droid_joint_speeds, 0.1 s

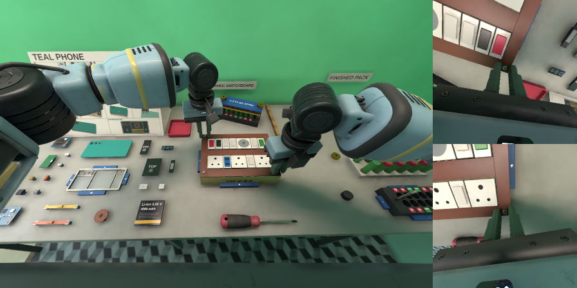R joints 109 44 -79 121 86 -97 66, 429 -175 69, 0 0 -100, 18 -98 0, 15. L joints 124 13 -98 76 96 -85 -109, 568 40 69, 0 0 -100, -15 99 0, 16. Torso joints 371. Base. Head 0 50. Camera 204 0 448, 64 0 -77, 0 -100 0

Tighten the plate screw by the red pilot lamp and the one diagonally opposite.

[-0.01, 0.01, -0.04, 0.00, -0.01, 0.04, -2.10, 0.86, 0.03, -0.02, -0.08, -0.01, 0.03, 0.06, 2.08, 0.86, 0.007, 0.000, 0.000, 0.00, 0.00, 0.00]
